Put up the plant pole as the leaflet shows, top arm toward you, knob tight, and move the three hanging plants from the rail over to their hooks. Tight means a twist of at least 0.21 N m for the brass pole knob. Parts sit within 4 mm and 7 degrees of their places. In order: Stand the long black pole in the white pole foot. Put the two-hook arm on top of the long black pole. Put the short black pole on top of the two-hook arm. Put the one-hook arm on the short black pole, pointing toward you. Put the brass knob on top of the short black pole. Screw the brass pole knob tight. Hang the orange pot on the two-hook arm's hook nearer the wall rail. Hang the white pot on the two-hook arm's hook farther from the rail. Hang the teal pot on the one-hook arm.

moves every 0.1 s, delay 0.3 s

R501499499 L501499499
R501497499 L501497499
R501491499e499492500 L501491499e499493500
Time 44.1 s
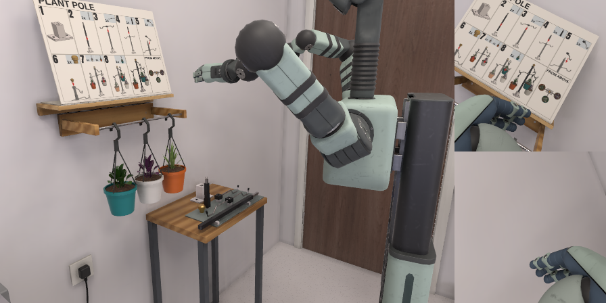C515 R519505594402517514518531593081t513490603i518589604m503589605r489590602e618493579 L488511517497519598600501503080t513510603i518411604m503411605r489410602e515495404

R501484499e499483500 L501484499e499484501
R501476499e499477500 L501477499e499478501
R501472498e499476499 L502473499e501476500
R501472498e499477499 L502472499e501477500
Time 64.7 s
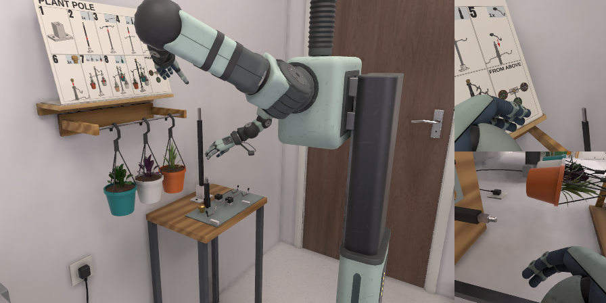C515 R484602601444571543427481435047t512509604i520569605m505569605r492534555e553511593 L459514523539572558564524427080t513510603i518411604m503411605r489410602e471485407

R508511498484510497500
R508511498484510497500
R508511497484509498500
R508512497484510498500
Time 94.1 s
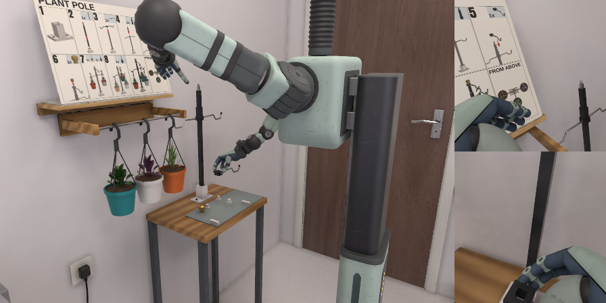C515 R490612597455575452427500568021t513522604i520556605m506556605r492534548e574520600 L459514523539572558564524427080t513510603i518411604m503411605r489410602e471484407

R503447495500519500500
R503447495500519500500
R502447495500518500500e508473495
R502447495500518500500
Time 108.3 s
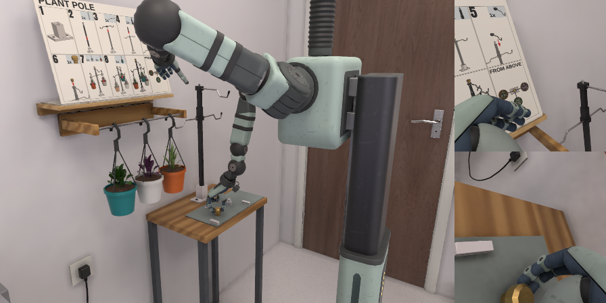C515 R488646561510599508401509511024t513520604i520556605m506557605r492534553e523528564 L459514523539572558564524427080t513510603i518411604m503411605r489410602e471485407

Re508504512
Rm500494498r500500498e512506517
R502500500e514507518
Re515508518
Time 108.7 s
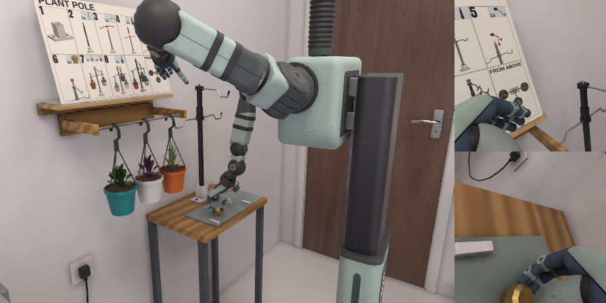C515 R488646561510599508401509511024t513520604i520556605m505557605r492534551e524528566 L459514523539571558564524427080t513510603i518411604m503411605r489410602e471485407

R501490500r500501498
R501478500e506484511
R500464500
R501455499500499500500
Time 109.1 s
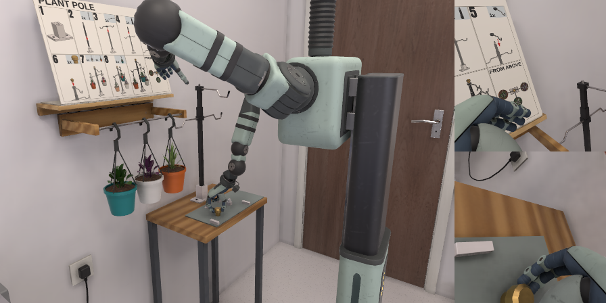C515 R488645561510599508401509511024t513520604i520556605m505557605r492534549e529530573 L459514523539572558564524427080t513510603i518411604m503411605r489410602e471485407

R501448499500498500500i499493499r500501499
R501445499500497500500
R500444498500495500500
R500444498500494500500
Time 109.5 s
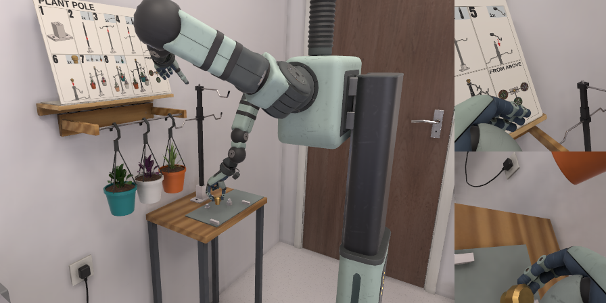C515 R488628561509599508401508510024t513520604i520556605m505557605r492535548e531514576 L459514523539572558564524427080t513510603i518411604m503411605r489410602e471484407

R500444498500494500500e519455501
R500444497500494500500
R500444497500494500500
R500444498500494500500
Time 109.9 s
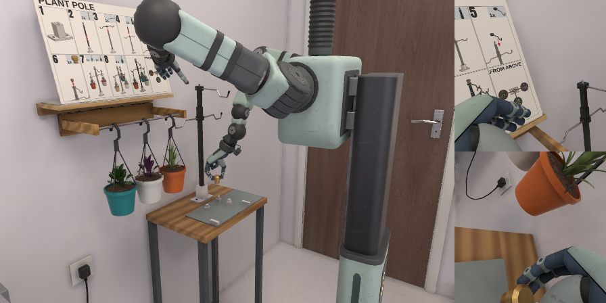C515 R488605560508599509400508502024t513520604i520556606m505557605r492536547e537494577 L459514523539571558564524427080t513510603i518411604m503411605r489410602e471485407

R500445498499493499500
R500444498499493500500
R499444499500493500500
R499444500500493500500
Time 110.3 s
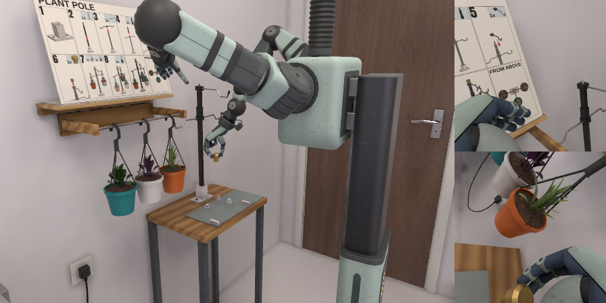C515 R487582559508599510401508493024t513520604i520556606m505557605r492536547e548476575 L459514523539571558564524427080t513510603i518411604m503411605r489410602e471485407

R498444502500492500500e528478493
R496444503500492500500e526482494
R495445505500491500500e523485493
R495445506500490500500e519488492
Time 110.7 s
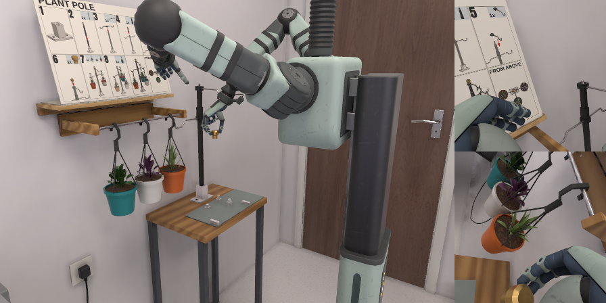C515 R487559559506599510402508483024t513520604i520556606m505557605r492536547e561464572 L459514523539571558564524427080t513510603i518411604m503411605r489410602e471485407

R494445507500490500500t500513497i499493498r500501500e514491493
R493445508500490500500e509495496
R492446509500489500500e504496496
R492446510500488500500e498496494
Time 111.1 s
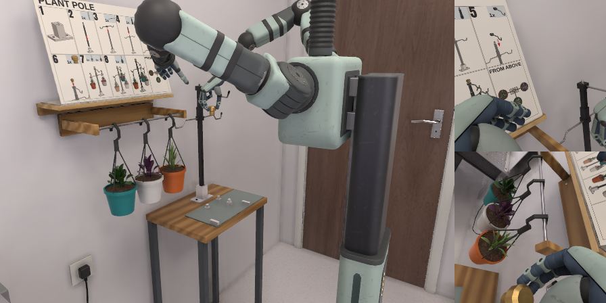C515 R484536562505599511405508469024t513520604i520556606m505557605r492536547e570458569 L459514523539572558564524427080t513510603i518411604m503411605r489410602e471485407

R491449516500488500500
R490455524500488500500
R489472536500489500500
R489490546500490500500
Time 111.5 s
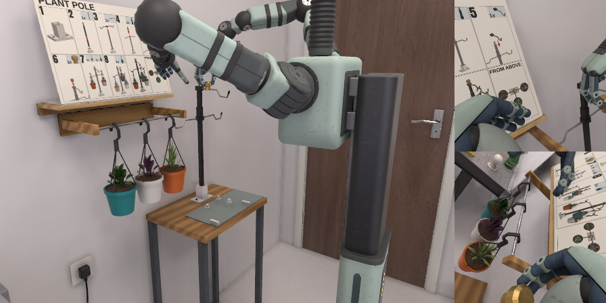C515 R480514566503599512411508454024t512520604i520555605m505557605r492537547e571456566 L459514523539572558564524427080t513510603i518411604m503411605r489410602e471485407

R490505552500492500500
R490511554500493500500
R491511550500494501500
R492510545500495501500
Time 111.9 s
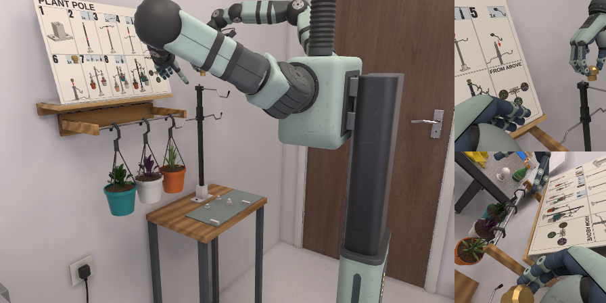C515 R475508584501599512419508442024t512520604i520555605m505557605r492537547e562461569 L459514523539572558564524427080t513510603i518411604m503411605r489410602e471485407

R494508536500496500500
R496506527501496500500
R498503515
R501501505
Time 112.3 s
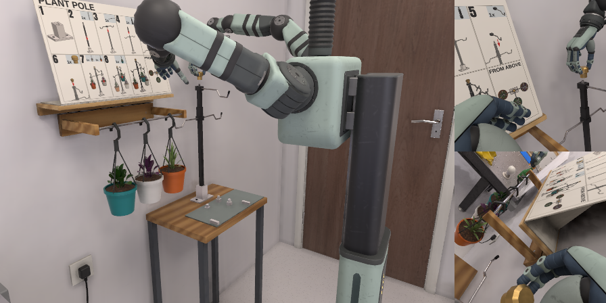C515 R471512603500599511424508436024t512520604i520555605m505557605r492537547e549475575 L459514523539572558564524427080t513510603i518411604m503411605r489410602e471485407

hold
hold
hold
hold
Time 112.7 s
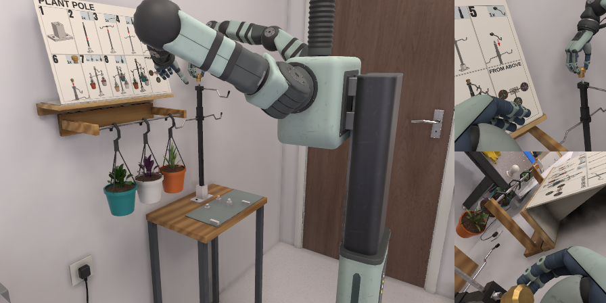C515 R470513608500599512425508434024t512520604i520555605m505557605r492537547e545480576 L459514523539572558564524427080t513510603i518411604m503411605r489410602e471485407

hold
R502501498
hold
hold
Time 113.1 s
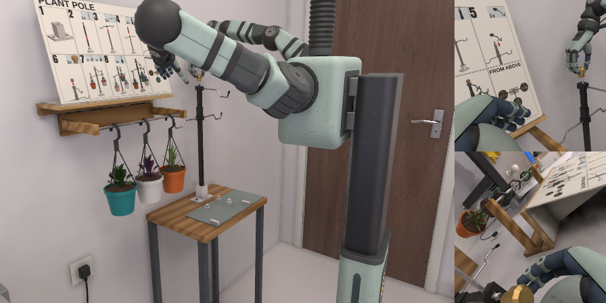C515 R470513608500599512425508434024t512520604i520555605m505557605r492537547e545480576 L459514523539572558564524427080t513510603i518411604m503411605r489410602e471485407

R503498498
hold
R502500498
R503501497499500501500
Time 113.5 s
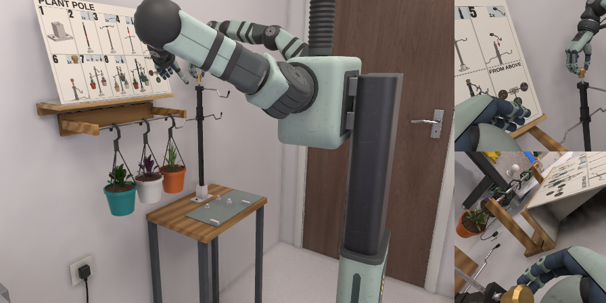C515 R470513607500599512425508434024t512520604i520555605m505557605r492537547e545480576 L459514523539572558564524427080t513510603i518411604m503411605r489410602e471485407

R504502495t502514497
R504503495
R504504496500500501500
R502504497
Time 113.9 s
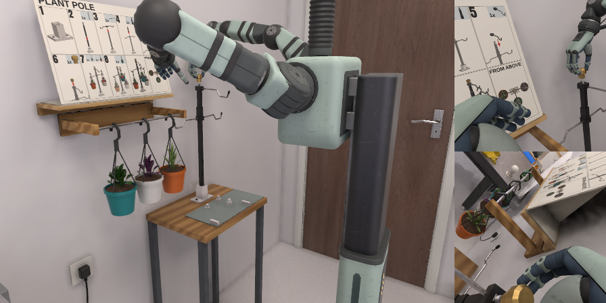C515 R470514607499599511425507434024t512520604i520555605m505557605r492537547e547478576 L459514523539572558564524427080t513510603i518411604m503411605r489410602e471485407

R502504498
R501504499
R502503500
R502503499
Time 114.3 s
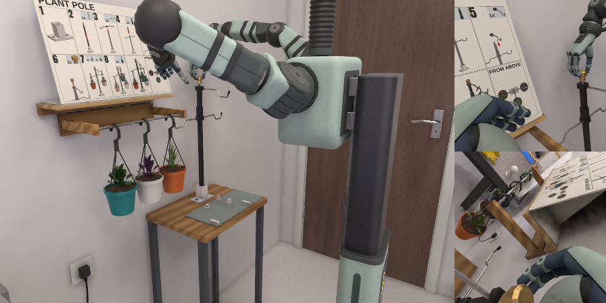C515 R471516606498599511425506434023t512520604i520556605m505557605r492537547e549477577 L459514523539572558564524427080t513510603i518411604m503411605r489410602e471485407

R502502499
R502502498
hold
R502499499
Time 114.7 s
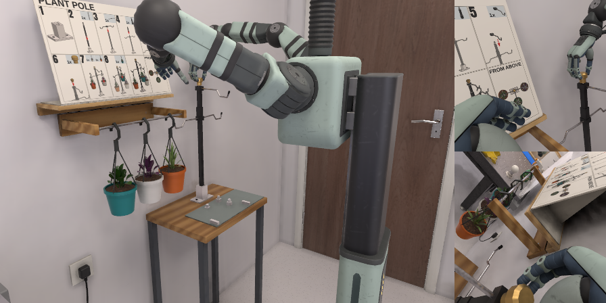C515 R471517606498599511425506434023t512520604i520556605m505557605r492537547e549477577 L459514523539572558564524427080t513510603i518411604m503411605r489410602e471485407

hold
hold
hold
hold
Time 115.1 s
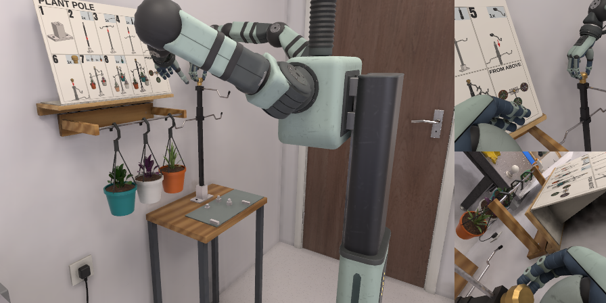C515 R471517606498599511425506434023t512520604i520556605m505557605r492537547e549477577 L459514523539572558564524427080t513510603i518411604m503411605r489410602e471485407

hold
R499499500500524500500t502516496i499492498
R497500501500548500500t502517495i499491497m500493498
R498499501500560500500t503519495i499489497m500491498
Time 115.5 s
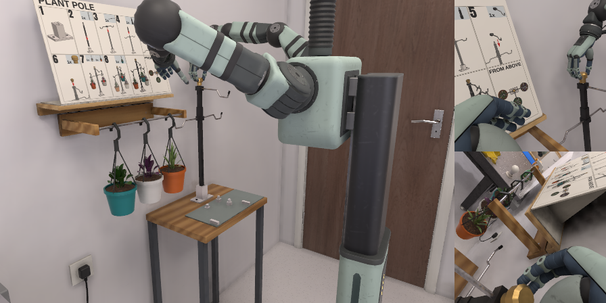C515 R471517606498599511425506434023t512520604i520556605m505557605r492537547e549477577 L459514523539572558564524427080t513510603i518411604m503411605r489410602e471485407

R499499501500561500500m500491497
R498500502501562500500m500490497
R497500504501562500500i498490497
R497500504501562500500
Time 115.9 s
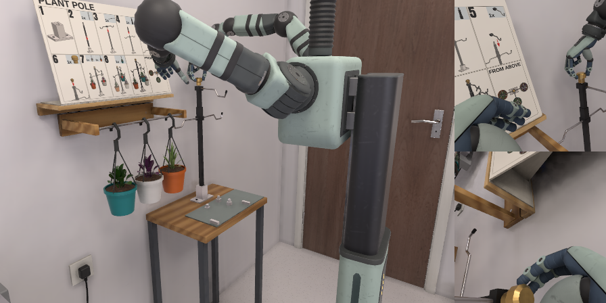C515 R470517606506599508400506503023t512521604i521555605m505557606r492537547e556466571 L459513523539572558564524427080t513510603i518411604m503411605r489410602e471485407

R499500503501559500500
R500500501501549500500
R501500500501538500500
R503500501500532500500
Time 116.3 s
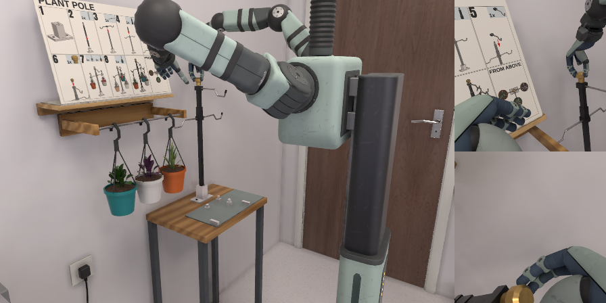C515 R469517608511599501438506578023t512520604i520555605m506557606r492537547e543466558 L459514523539572558564524427080t513510603i518411604m503411605r489410602e471485407

R503500501500530500500
R501500499500529500500e469543488
R501500498500529500500t504519494
R504499500500530500500
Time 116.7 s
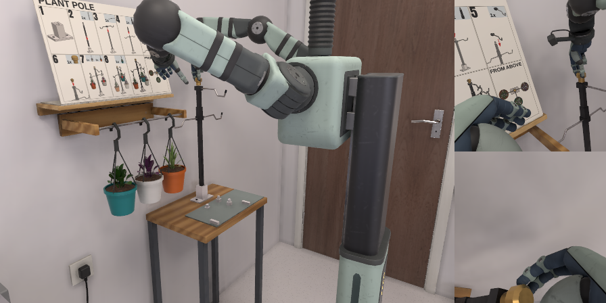C515 R469517609510599495483507598023t512520604i520555605m506557606r492537547e526480549 L459514523539571558564524427080t513510603i518411604m503411605r489410602e471485407

R505500501500530500500
R506500501501520499500
R507500501501509499500
hold
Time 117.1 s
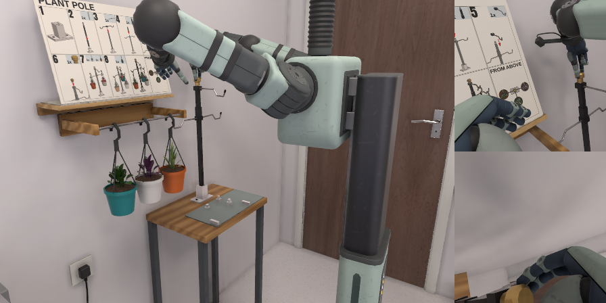C515 R467517608507599491524507597023t512520604i520555605m506557606r492537547e520493551 L459514523539571558564524427080t513510603i518411604m503411605r489410602e471484407

hold
hold
hold
hold
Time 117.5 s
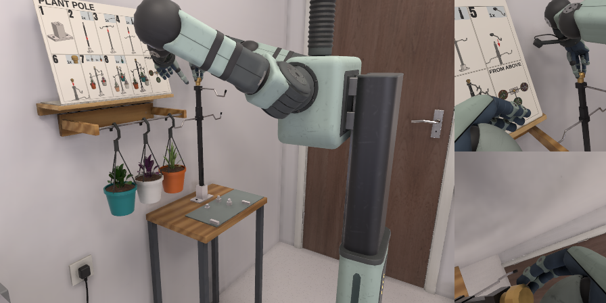C515 R468517608507599492531506595023t513520604i520555605m506557606r492537547e521494553 L459514523539572558564524427080t513510603i518411604m503411605r489410602e471484407

R506500500
hold
hold
hold
Rt503516496i498491498m500492497
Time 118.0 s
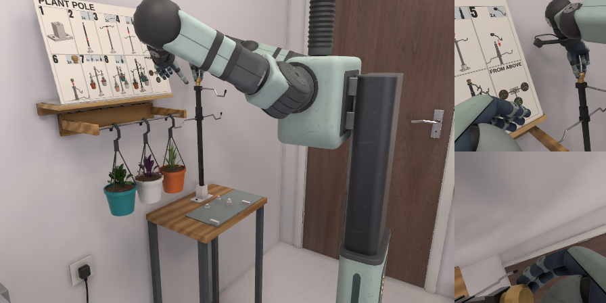C515 R469518608507599492531506595023t513520604i520555605m506557606r492537547e521494552 L459514523539572558564524427080t513510603i518411604m503411605r489410602e471484407

Rt501507499i499496499m500497499
R504500500t500499500i500500499m500501500
Ri500501500
Rm500501500
Rt500500499i500501500m500501500
Rt500498500i500502500m500502500
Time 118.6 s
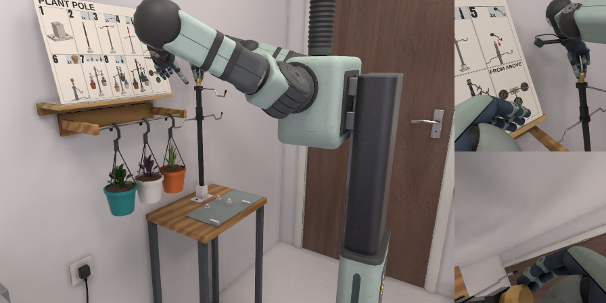C515 R469517608507599492531506595025t513519604i520556605m506558606r492537547e521494552 L459514523539571558564524427080t513510603i518411604m503411605r489410602e471484407

Rt500494500i500507500m500506500r500499502
Ri500507500r500498505
Rt500497500r500498505
R503500499500499501500t500501500m500501499r500498505
R503500500499489501500r500499504e502485489
